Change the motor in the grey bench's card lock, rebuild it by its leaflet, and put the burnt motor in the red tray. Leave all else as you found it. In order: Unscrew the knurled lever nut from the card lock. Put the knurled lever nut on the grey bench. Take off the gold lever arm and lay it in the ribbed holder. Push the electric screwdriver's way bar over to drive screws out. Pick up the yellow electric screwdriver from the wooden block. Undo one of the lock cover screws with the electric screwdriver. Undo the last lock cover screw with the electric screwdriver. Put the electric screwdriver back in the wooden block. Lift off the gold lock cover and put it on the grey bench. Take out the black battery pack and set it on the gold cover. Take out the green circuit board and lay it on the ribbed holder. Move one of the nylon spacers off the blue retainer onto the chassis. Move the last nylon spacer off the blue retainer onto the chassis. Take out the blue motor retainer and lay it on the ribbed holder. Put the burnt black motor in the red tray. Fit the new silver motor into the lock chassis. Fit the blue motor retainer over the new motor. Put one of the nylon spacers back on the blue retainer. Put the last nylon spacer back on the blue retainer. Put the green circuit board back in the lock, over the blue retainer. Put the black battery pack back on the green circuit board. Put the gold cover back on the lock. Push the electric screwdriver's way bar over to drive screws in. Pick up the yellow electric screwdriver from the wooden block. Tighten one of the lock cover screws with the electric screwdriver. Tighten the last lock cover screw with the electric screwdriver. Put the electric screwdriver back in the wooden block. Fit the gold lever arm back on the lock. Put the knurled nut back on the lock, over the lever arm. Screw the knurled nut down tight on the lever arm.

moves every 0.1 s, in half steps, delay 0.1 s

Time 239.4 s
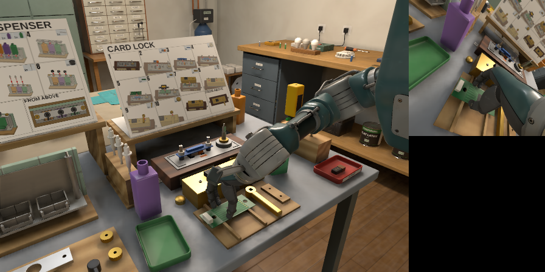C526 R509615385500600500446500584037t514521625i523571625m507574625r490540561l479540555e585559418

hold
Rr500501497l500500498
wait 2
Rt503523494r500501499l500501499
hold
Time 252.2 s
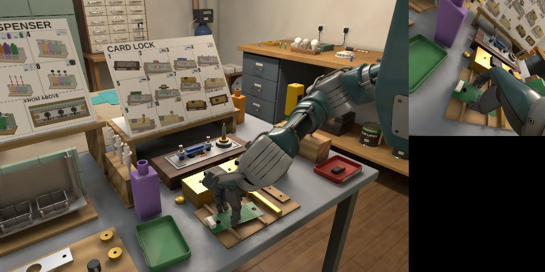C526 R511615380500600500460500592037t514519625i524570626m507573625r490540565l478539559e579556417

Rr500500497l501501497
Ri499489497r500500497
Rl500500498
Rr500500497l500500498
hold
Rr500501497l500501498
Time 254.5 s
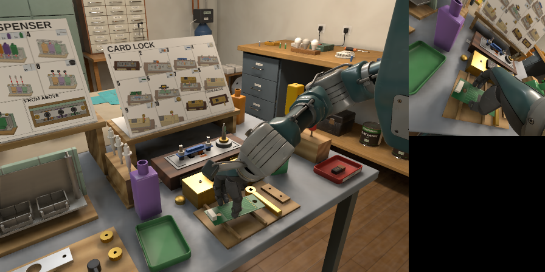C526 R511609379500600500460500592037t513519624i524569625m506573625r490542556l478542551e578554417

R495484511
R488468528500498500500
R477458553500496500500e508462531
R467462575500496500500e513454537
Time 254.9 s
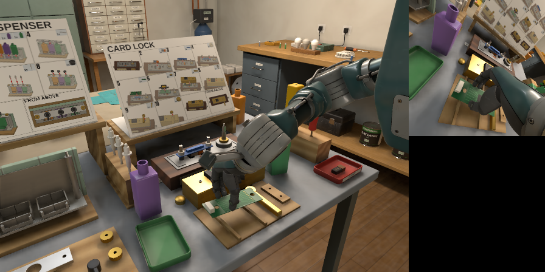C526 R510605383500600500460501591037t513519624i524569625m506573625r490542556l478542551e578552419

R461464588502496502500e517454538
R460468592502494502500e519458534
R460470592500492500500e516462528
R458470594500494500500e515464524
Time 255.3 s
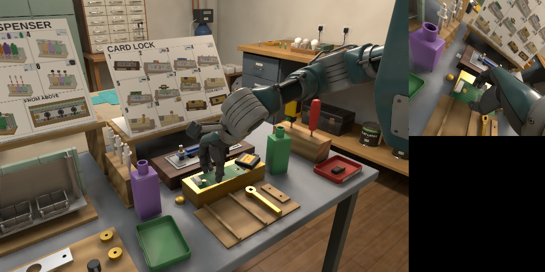C526 R502598402500600500456500590037t513519624i524569625m506573625r490542556l478542551e581543426

R458472592500494500500e509466519
R458472592502494502500e506468515
R458474592502494502500e504472512
R460478592500494502500e499476508
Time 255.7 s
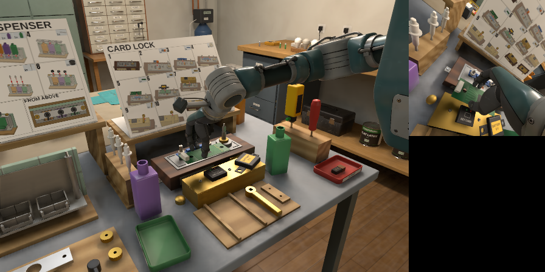C526 R493592422500600500452500588037t513519624i524569625m506573625r490542556l478542551e583536430

R461488588500494500500e492480503
R466498579
R476514550502498502500
R488524520
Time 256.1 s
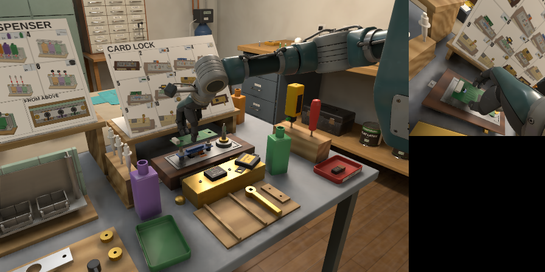C526 R486590440501600499449501586037t513519624i524569625m506573625r490542556l478542551e582532431

R498520500
R501508496500500500500
hold
hold
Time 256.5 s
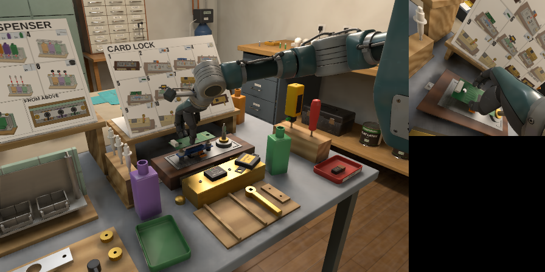C526 R485594441500600500449500586037t513519624i524569625m506573625r490542556l478542551e581533430

hold
R501502496
R501504494
hold
R501502496
R502502498
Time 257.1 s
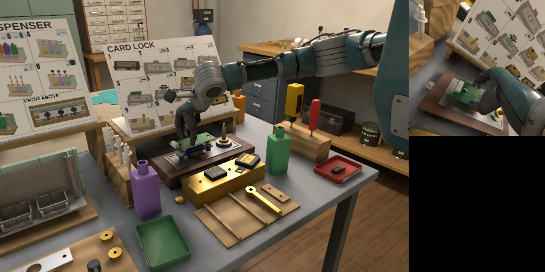C526 R485594440500600500449500586037t513519624i524569625m506573625r490542556l478542551e581534430

R502502498
R500502498
hold
R499502496
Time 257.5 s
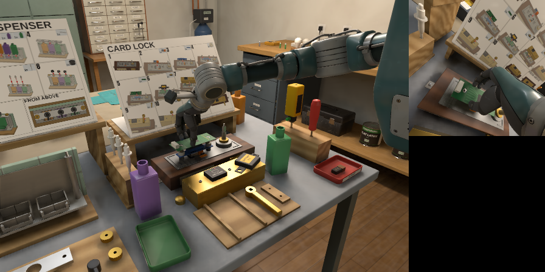C526 R486595440500600500449500586037t513519624i524569625m506573625r490542556l478542551e582534430

R499502496
R500504498
hold
R500504498
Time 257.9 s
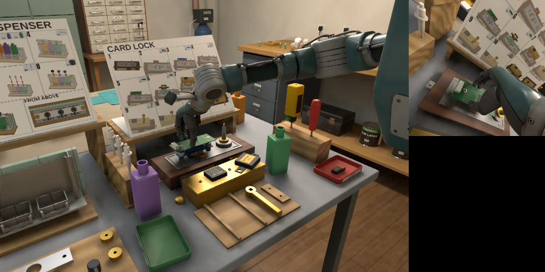C526 R486596440500600500449500586037t513519624i524569625m506573625r490542556l478542551e581535430

hold
hold
R502500498
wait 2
R500508498
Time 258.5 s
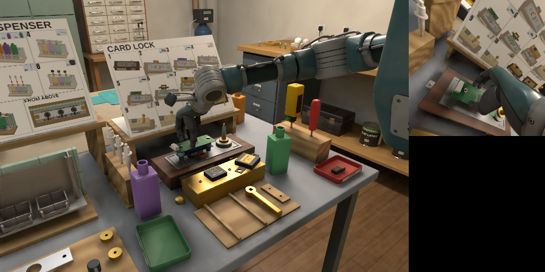C526 R486596440500600500449500586037t513519624i524569625m506573625r490542556l478542551e582535430

R500518498
R500518498
R500512498
hold
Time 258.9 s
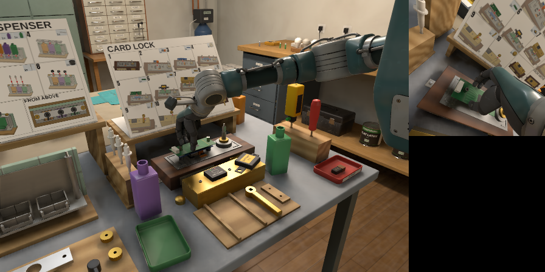C526 R486599440500600500449501586037t513519624i524569625m506573625r490542556l478542551e581537429

hold
Rt503522495r500501500
Rt503516497i499494499m500493498r500500501l500499501
R499500496t502504499i500504500m500501499r500499504l501498505
Rt502496500i500510500m500506500r500499506l500499506
Rt502494500i500511500m500507500r500499505l501498507
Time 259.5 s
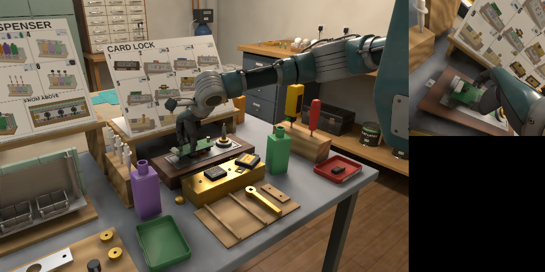C526 R486600440500600500449500586037t513519624i524570625m506573625r490542558l478541552e581537429

Rt502493500i500510500m500506500
Rt500496500i500503500r500500502
Rt500499500r500500502l500500501
Ri500499500r500500502
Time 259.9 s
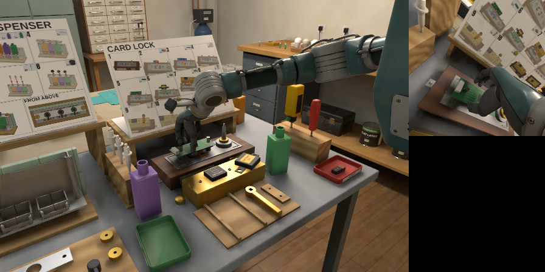C526 R486600440500600500449500586052t515514624i524581625m506580625r490541563l479539559e581537429

Ri500499500r500500502
hold
Rr500499501
R500496498
R500482498
R502470498
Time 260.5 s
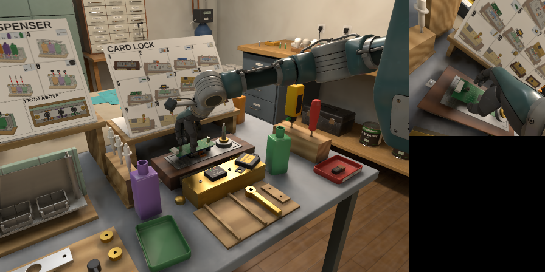C526 R486599440500600500449500586051t515514624i524580625m506580625r490540566l478539559e581537429

R502476498
hold
hold
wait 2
R521496491500496500500t500494500i500506500m500505500
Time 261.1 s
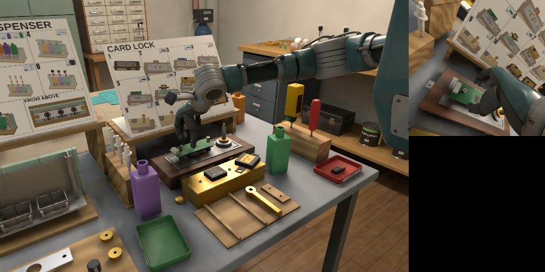C526 R486596440500600500449500586051t515514624i524580625m506580625r490540566l478539559e582535430

R545494486500490500500t500490500i500510500m500510500e544492525
R570492481500484500500e569492533
R586488477500478500500e590490537
R597488471500474500500i500502500e599492533
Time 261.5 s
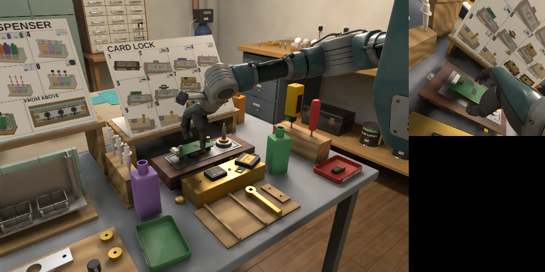C526 R493595438500600500443500582068t515506624i524588625m507589625r490540566l478539559e590534434

R599488471500472500500e605486529
R599494469500470498500e606486522
R597498471498470498500e605486515
R591514472498474498500e598496505
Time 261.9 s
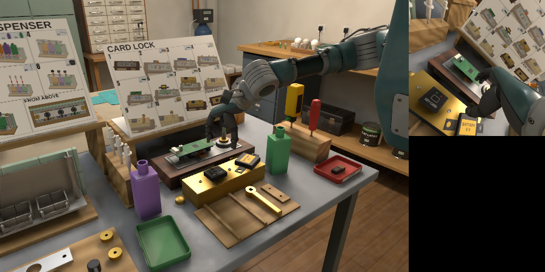C526 R513593433499600501429499570071t515504624i524590625m506590625r490540566l478539559e611532440

R579528475498478500500e584502497
R548540482500484500500
R519540491500490498500
R501528496
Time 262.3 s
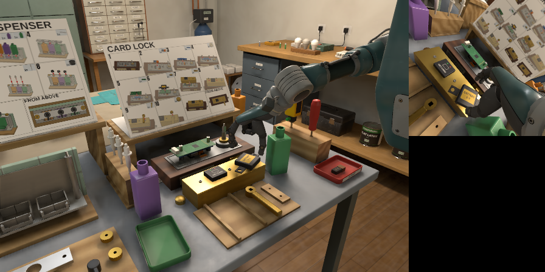C526 R529597429499600500418499558071t515504624i524590625m506590625r490540566l478539559e628532440

R500510498
hold
hold
hold
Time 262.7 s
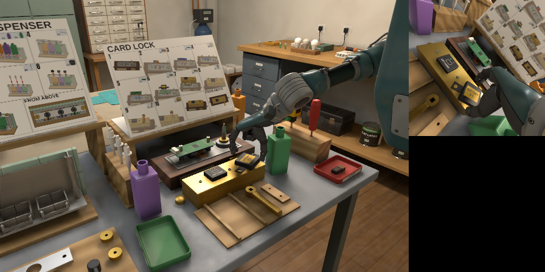C526 R530601428500600500417500556071t515504624i524590625m506590625r490540566l478539559e628534440

hold
R498498498
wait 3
R499510496
R497520496
R497524496
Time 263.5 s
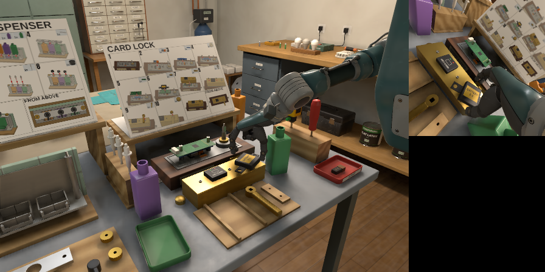C526 R530602429500600500417500556071t515504624i524590625m506590625r490540566l478539559e628534440

R500518498
R500510498
hold
hold
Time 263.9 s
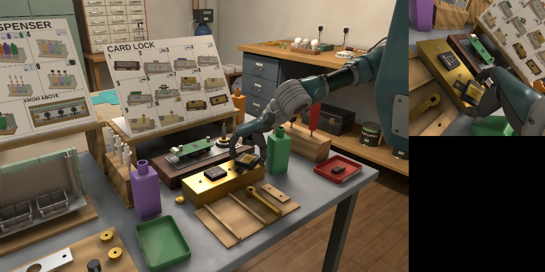C526 R530606428500600500417500556071t515504624i524590625m506590625r490540566l478539559e628536439

hold
Rt500506500i500495500m500494500
Rt500512500i500489500m500489500
Rt500512500i500488500m500488500
Rt500503500i500499500m500499500
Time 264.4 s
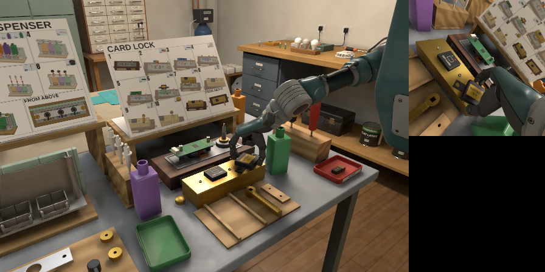C526 R529606429500600500417500556057t515511624i524583625m506583625r490540566l478539559e628536439

Rt500506500i500499500m500499500r500500499l501500499
Rt500512499i499497500m500497499r500500497l501500497
Rt501514499i499494500m500494499
Rt501514498i499492499m500491498r500500497
Rr500500497l501501497
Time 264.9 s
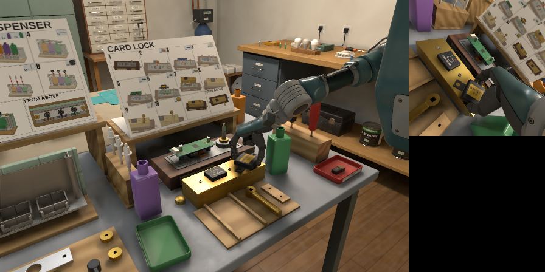C526 R529606428500600500417500556053t515514624i523582626m507582625r490540563l479539557e628536439

Rt501514498i500492499
Rm499492499r500500497
Rr500501497l500500498
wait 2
R499498496r500501498l500501498
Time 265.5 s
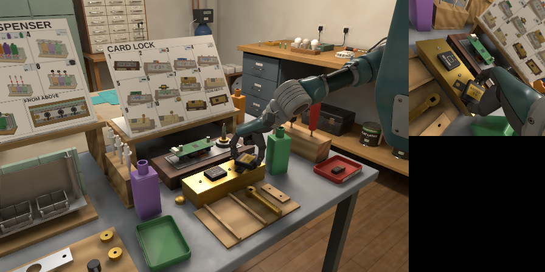C526 R529606429500600500417500556053t515513624i524581625m506581625r490541558l479540553e628536439

hold
R500494498
R500486498r499501499l500501499
R500474498
R499466496
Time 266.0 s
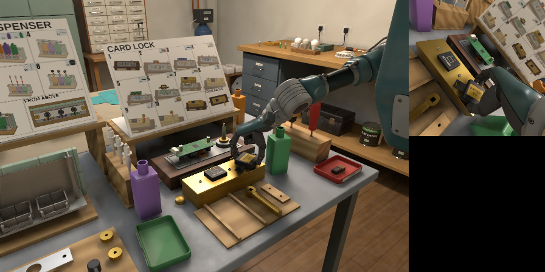C526 R529605429500600500417500556053t515513624i524581625m506581625r490541557l478541551e628536439

R500470498
R500482498
hold
hold
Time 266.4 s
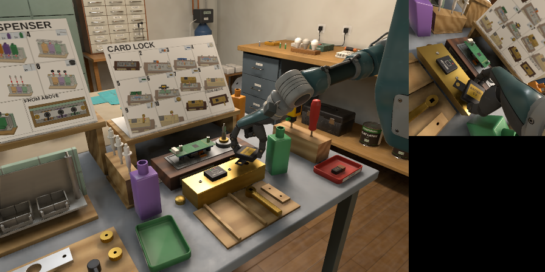C526 R530599428500600500417500556053t515513624i524581625m506581625r490542556l478542551e628533440

hold
R480494505500504500500e482492504
R461486511500508500500
R438478520500514500500
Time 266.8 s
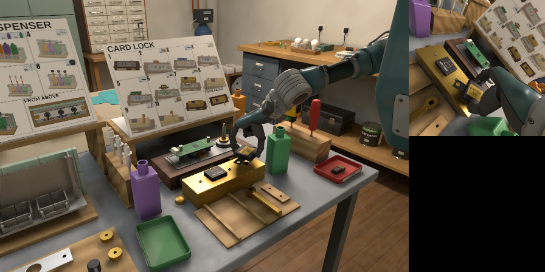C526 R527599429500600500418500558053t515513624i524581625m506581625r490542556l478542551e627533440

R425474526500520500500
R415470529502524500500
R411468530502526500500e410488494
R411470530502528500500
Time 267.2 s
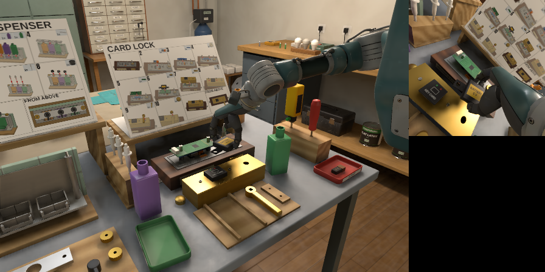C526 R512593435500600499427501569053t515513624i524581625m506581625r490542556l478542551e613532440

R411474532502526500500
R419486529502522502500
R430496523502518502500
R457512514
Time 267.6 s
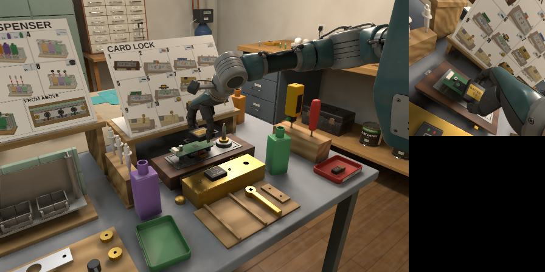C526 R494589441500600499441501580053t515513624i524581625m506581625r490542556l478542551e594531437

R480522505502506500500
R498518500
hold
Rt500515499m500492499r500501500
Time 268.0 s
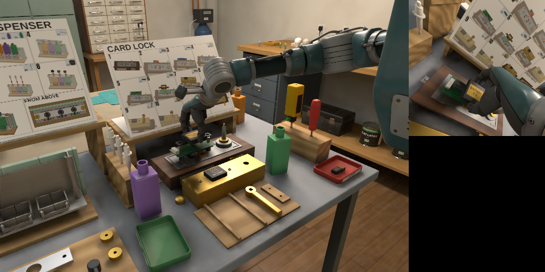C526 R490593443501600500444500583053t515513624i524581625m506581625r490542556l478542551e587533433

hold
hold
R501502496
R501504496
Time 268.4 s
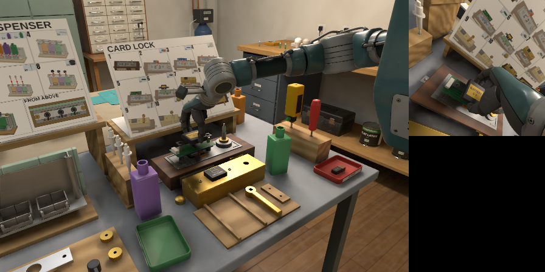C526 R491593443500600500444500583053t515513625i524581625m506581625r490543556l478542551e588533434

R501504496
R500502498
R500502498
hold
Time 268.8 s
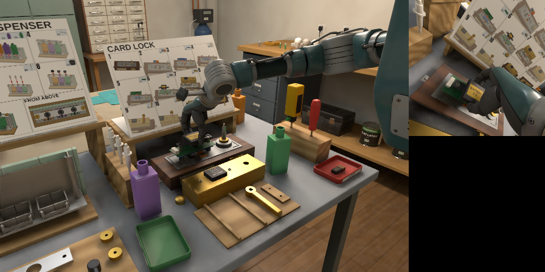C526 R491594443500600500444500583053t515513625i524581625m506581625r490543556l478542551e588533433

R500500498
R500500498
R499502496
R499502496
R500502498
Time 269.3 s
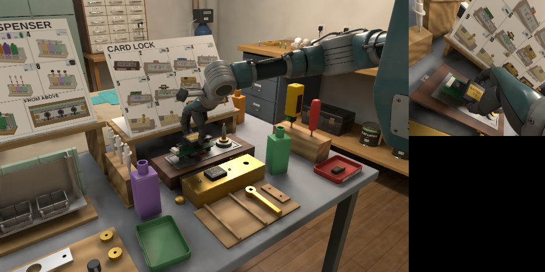C526 R491594443500600500444500583053t515513625i524581625m506581625r490543556l478542551e588534433

R500502498
R500504498
hold
R499502496
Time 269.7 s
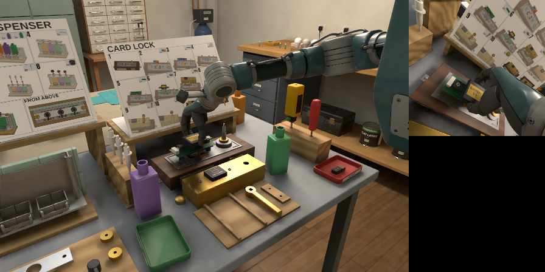C526 R491595443500600500444500583053t515513625i524581625m506581625r490543556l478542551e588534433

Re498496500
hold
R500496498
hold
